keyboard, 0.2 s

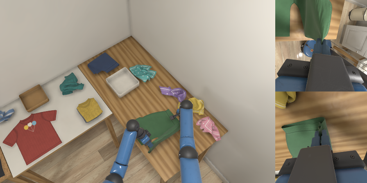R 234 1478 659, 0 100 0, 56 0 -83, 8. L 12 1413 473, 44 88 -21, 47 -42 -77, 4. Base. Camera 2378, -4 85 52, 100 5 0

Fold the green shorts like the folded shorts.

R> a6 r2 w9 x3 L> a13 r4 w17 k1 l3 z2
